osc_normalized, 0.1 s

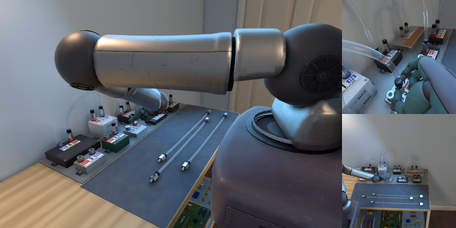R 630 -250 75, 70 18 -69, 24 -97 0, 5, tips 17 33 106, 18 61 109, 6 45 63, -10 43 56, -22 42 51. Base. Camera 81 360 451, 46 -79 -40, -87 -49 -3

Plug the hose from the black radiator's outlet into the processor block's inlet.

[0.043, 0.015, -0.015, -0.011, 0.017, -0.001, 1.00, 0.000, 0.000, 0.000, 0.000, 0.000, 0.000, 0.000, 0.000, 0.000, 0.000, 0.000, 0.000, 0.000, 0.000, 0.000, 0.000, 0.000, 0.000]
